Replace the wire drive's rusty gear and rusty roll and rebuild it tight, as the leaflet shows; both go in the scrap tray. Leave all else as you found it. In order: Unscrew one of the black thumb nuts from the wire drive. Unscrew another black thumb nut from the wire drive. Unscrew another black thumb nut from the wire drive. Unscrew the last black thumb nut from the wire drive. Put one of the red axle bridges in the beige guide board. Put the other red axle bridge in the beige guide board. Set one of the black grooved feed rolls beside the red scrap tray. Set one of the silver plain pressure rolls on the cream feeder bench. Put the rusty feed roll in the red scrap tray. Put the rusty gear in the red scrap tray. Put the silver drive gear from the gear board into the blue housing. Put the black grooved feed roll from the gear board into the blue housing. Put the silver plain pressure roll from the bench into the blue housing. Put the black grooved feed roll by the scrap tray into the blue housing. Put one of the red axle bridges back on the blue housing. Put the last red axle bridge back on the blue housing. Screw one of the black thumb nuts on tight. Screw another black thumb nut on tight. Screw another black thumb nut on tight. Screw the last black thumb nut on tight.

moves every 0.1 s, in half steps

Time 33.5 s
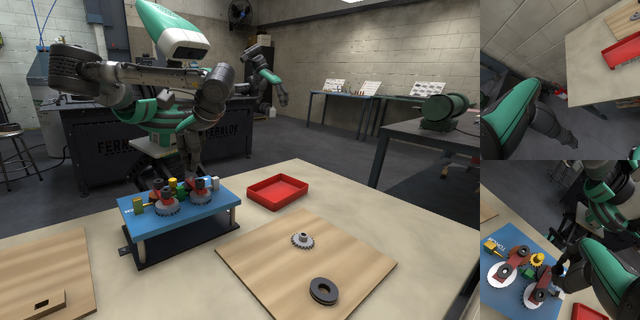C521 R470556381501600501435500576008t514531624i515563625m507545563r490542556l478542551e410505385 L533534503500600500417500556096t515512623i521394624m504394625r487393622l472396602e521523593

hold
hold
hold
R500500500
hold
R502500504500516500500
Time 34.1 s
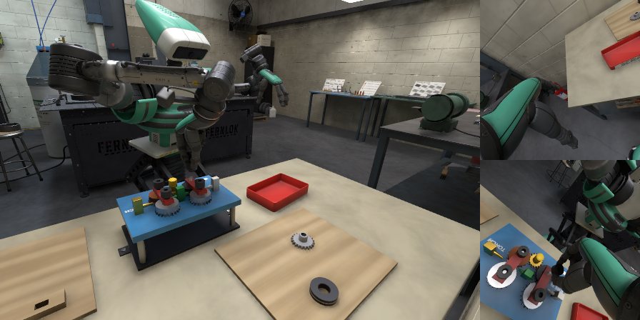C521 R470556381501600501435500576008t514531624i515563625m507545563r490542556l478542551e411505385 L533534503500600500417500556096t515512623i521394624m504394625r487393622l472396602e521523593

R506500513498552500500e475502497
R506500521500584500500e451504495
R507498523500598500500e431506498
R507498525500602500500e419524497
R509498525500602498500
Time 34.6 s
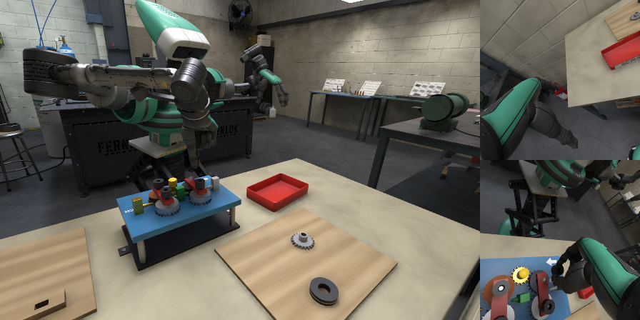C521 R472556386500600500510500600008t514531624i515563625m507545563r490542556l478542551e398507384 L533534503500600500417500556096t515512623i521394624m504394625r487393622l472396602e521523594

R509498525502602498500
R509498525502602498500
R509498525500602498500
R509498525500602498500
R509500527500600498500t503518494r500501499l500500499
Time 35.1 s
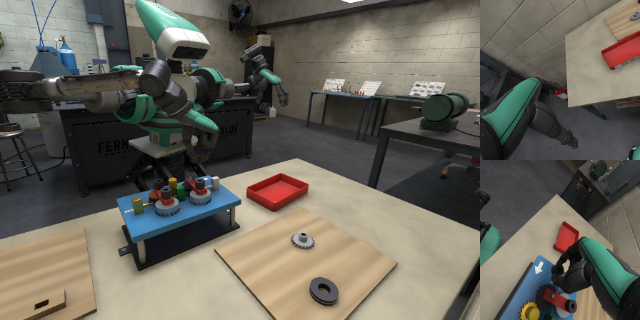C521 R475556392499600500586501551008t514531624i515563625m507545563r490542556l478542551e376517387 L533534503500600500417500556096t515512623i521394624m504394625r487393622l472396602e521523594

R509504525500600498500
R509510523500592496500
R509518523498570496500
R508534521498546498500
R506556513500522500500
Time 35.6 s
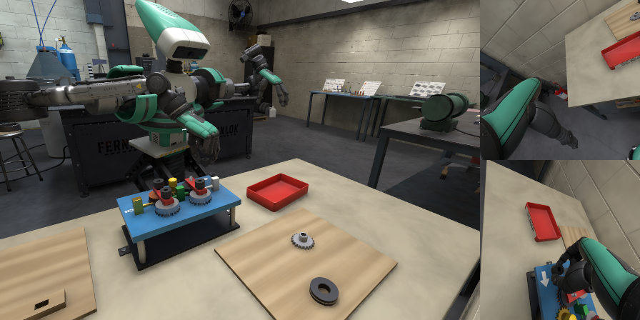C521 R477562398500600500600500490008t515531624i515563625m507545563r490543556l478542551e370523390 L533534503500600500417500556096t515512623i521394624m504394625r487393622l472396602e521523594

R503562506
R500550500
R498532500
hold
hold
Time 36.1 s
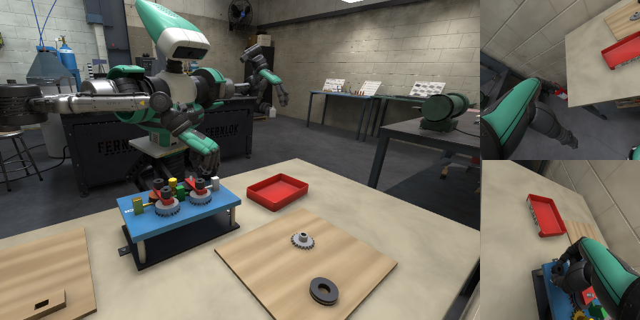C521 R477571398500600500599500489008t515531624i515563625m507545563r490543556l478542551e369524390 L533534503500600500417500556096t515512623i521394624m504394625r487393622l472396602e521523594

hold
R500500500
hold
Rt503516495i503484495
Rt501507498i501493498
R500498500t500499500i499500500
Rt500499500i500501500
R500496500t500499500i500502500
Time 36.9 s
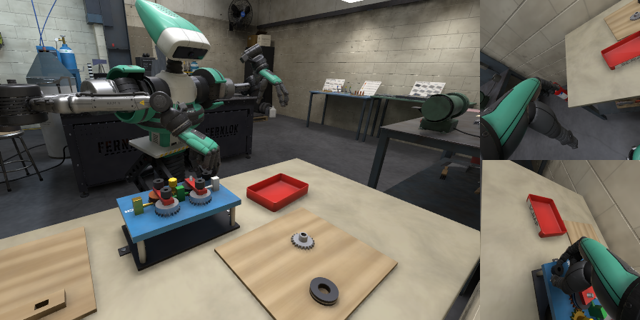C521 R477571399500600500599500490011t515529624i515565625m507545563r490543556l478542551e369524390 L533534503500600500417500556096t515512623i521394624m504394625r487393622l472396602e521523594

Rt500498500i500502500
R500496500t500496500i500503500
R500490500500502500500m500500501
R500480500500506500500i500502500m500499505r500498504l500499504
R500468500500536500500m500500506r500499504l500499503
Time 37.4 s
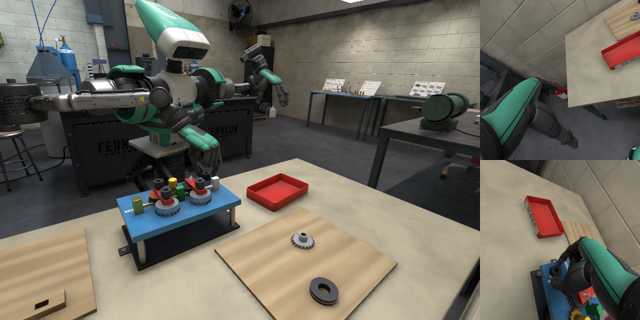C521 R477568398500600500599500485016t514525624i515569625m507544566r490542558l478541553e369524390 L533534503500600500417500556096t515512623i521394624m504394625r487393622l472396602e521523594

R500458500500574502500m500500506r500498507l501498505
R501452494500596500500t501499500m500500506l500500503
R500452484498602500500m500499504r500500504l500501503e564442481
R501464470498604500500m499500503r500500502l500500503e577430483
R501476458498604500500r500500502l501500502
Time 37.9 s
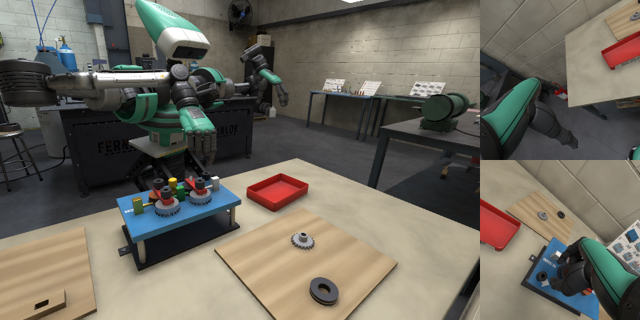C521 R477557394500600501551501414017t515524624i515569625m506543573r490541564l478540558e381513386 L533534503500600500417500556096t515512623i521394624m504394625r487393622l472396602e521523594

R501490452500604502500
R500496450500604502500m500500501r500500501l501499501
R500500448498604502500r500500501l500499501e585462501
R500500450498602502500e581470505
R500500450498602502500e574470510
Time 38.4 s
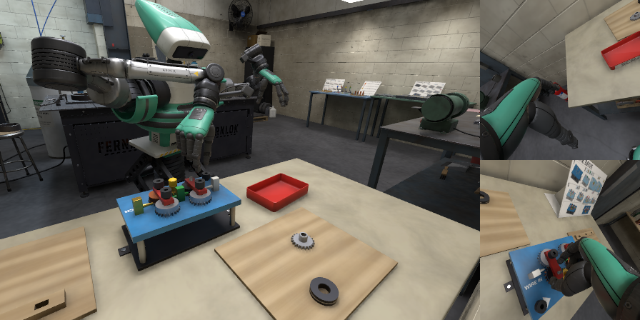C521 R477557381500600502461502408017t515524624i515570625m506543574r490540566l478539559e402503385 L533534503500600500417500556096t515512623i521394624m504394625r487393622l472396602e521523594

R500500450500602502500e570476512
R501498452498596500500e562476515
R499500458498586500500e554484514
R499498472500556500500e533494508
R501498488500522500500
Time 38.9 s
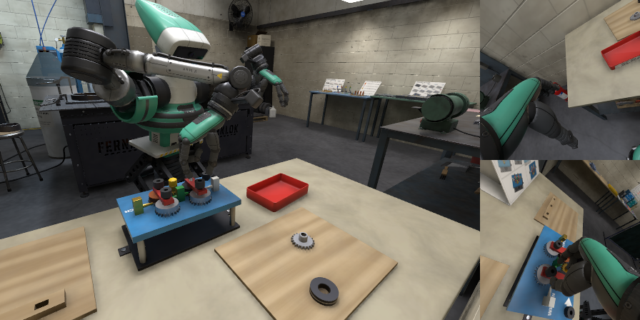C521 R477557371500600501411501455018t515524624i515570625m506543574r490540566l478539559e417498389 L534534503500600500417500556096t515512623i521394624m504394625r487393622l472396602e521523594

R500500498
hold
hold
hold
R500516500
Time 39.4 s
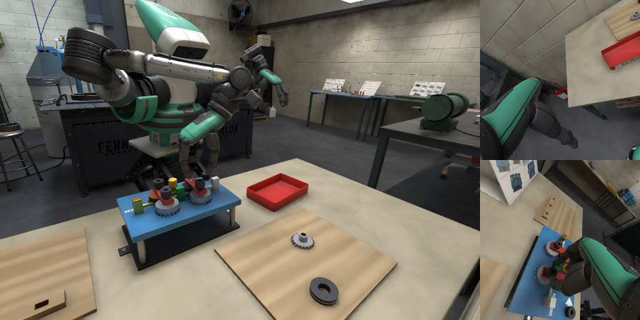C521 R477557370501600501410501456017t515524624i515570625m506543574r490540566l478539559e417498389 L533534503500600500417500556096t515512623i521394624m504394625r487393622l472396602e521523594

R498530500
R498530500
R500522500
R500512500
hold
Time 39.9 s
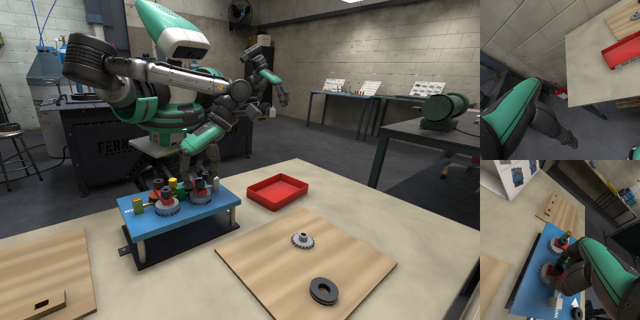C521 R477563370500600501410501456017t515524624i515570625m506543574r490540566l478539559e418500388 L533534503500600500417500556096t515512623i521394624m504394625r487393622l472396602e521523594

hold
Rt500502500i500497500
Rt500504500i500495500
Ri500495500
Rt500504500i500494500
Rt499503500i500494500
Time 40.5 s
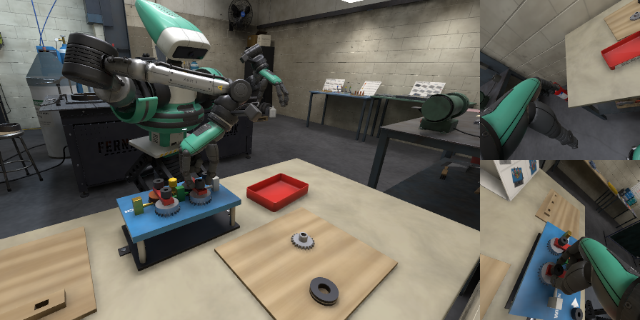C521 R477563370500600501410501456011t515528624i515564626m506543574r490540566l478539559e418500388 L533534503500600500417500556096t515512623i521394624m504394625r487393622l472396602e521523594

Rt500501500i500499499
Rt500506498i501492497m500500499r500500499
Rt501514496i502485495m500500497r500500497l501500497
Rt502519494i503480493
Rm500500497r500500497
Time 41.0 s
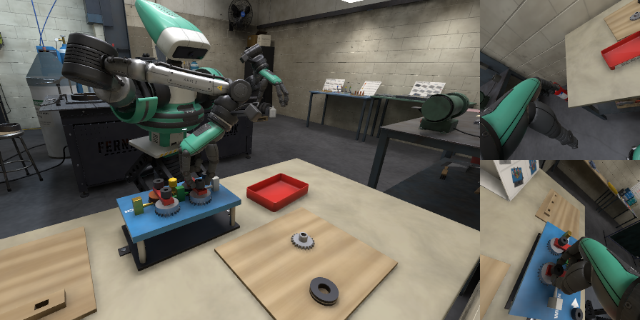C521 R477563370500600501410501456009t516529624i515562625m506544571r490540563l479539557e418500388 L533534503500600500417500556096t515512623i521394624m504394625r487393622l472396602e521523594

Rt501519494m500500497r500500497l501501498
Rm500500497l501501498
Rm500500497r500500497l500501498
R500498500500494502500
R500498500500456502500m500500497r500501497l500500498
R500500500500414500500e443490494
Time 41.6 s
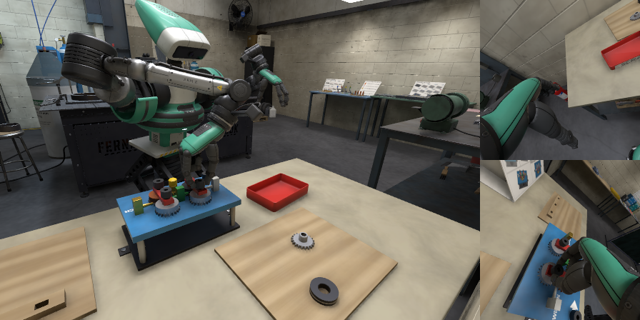C521 R477563370499600501417500445009t515530624i515562625m506544567r490540559l479541554e416500387 L534534503500600500417500556096t515512623i521394624m504394625r487393622l472396602e521523594

R498498500500392498500m500500497r500501498l500501498
R498498502500388500500
R500500502500388500500m500501498r500501498
R500500502502388500500e392562492
R500500502500388500500
